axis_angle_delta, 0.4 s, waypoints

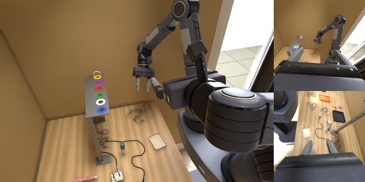R 263 -395 1023, 29 61 -74, 95 -6 32, 49. L 315 14 1381, -17 -93 -33, -98 14 12, 110. Base. Camera 525 344 1645, -23 -75 -63, -95 32 -4

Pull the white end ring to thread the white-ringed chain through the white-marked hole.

right position: 4.9 -5.0 1.4; rotation: -0.72 -0.20 0.67 31.0; gripper: 3.7
left position: 0.0 0.0 0.0
